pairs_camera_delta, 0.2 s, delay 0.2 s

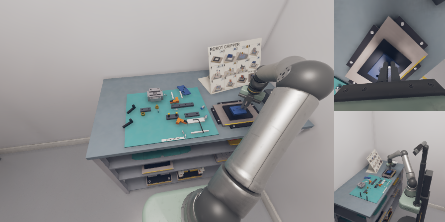R 447 -25 820, 1 66 75, 81 44 -39, 7. Base. Head -9 49. Camera 660, 0 -66 -75

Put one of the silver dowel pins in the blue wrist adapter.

position x=+0 y=+6 z=+6 grip=-7 | base forward=+0 left=+0 turn_left=+0.0 | head pan=-0.1 tilt=-0.1
